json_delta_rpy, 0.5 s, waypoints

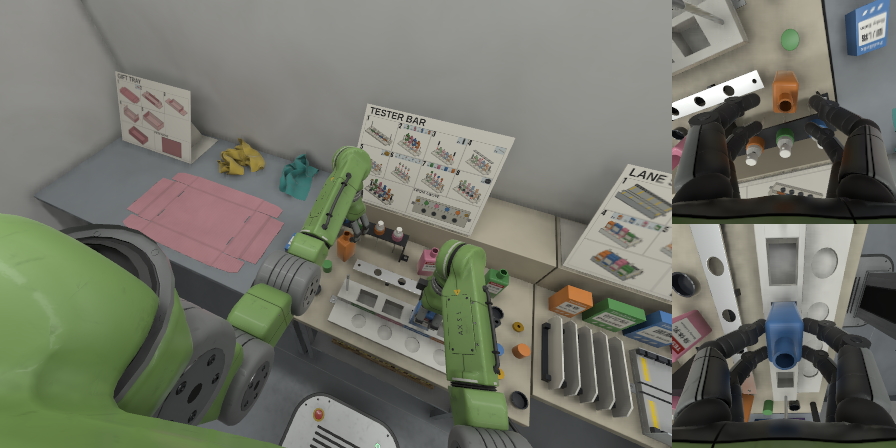R 444 -81 117, 0 0 -100, -100 1 0, 33, tips 18 -24 146, 18 25 146, -18 25 146, -18 -24 146. L 580 201 157, 0 0 -100, 37 93 0, 53, tips 18 35 146, 18 -35 147, -18 -35 147, -18 35 147. Base. Camera 102 30 847, 55 24 -80, 40 -92 0

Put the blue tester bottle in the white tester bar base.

{"right": {"position": {"x": -0.7, "y": -0.5, "z": -10.6}, "rotation": {"roll": -0.1, "pitch": -0.1, "yaw": 0.0}, "grip": 0.15, "thumb": {"thumb_x": 0.0, "thumb_y": 23.0, "thumb_z": -9.0}, "index": {"index_x": 0.0, "index_y": -33.0, "index_z": -14.0}, "middle": {"middle_x": 0.0, "middle_y": -33.0, "middle_z": -14.0}, "ring": {"ring_x": 0.0, "ring_y": 31.5, "ring_z": -13.5}}, "left": {"position": {"x": -0.1, "y": 0.0, "z": -0.2}, "rotation": {"roll": 0.1, "pitch": 0.0, "yaw": 0.0}, "thumb": {"thumb_x": 0.0, "thumb_y": -0.4, "thumb_z": 0.1}, "index": {"index_x": 0.0, "index_y": -0.3, "index_z": 0.0}, "middle": {"middle_x": 0.0, "middle_y": -0.3, "middle_z": 0.0}, "ring": {"ring_x": 0.0, "ring_y": 0.3, "ring_z": 0.0}}}
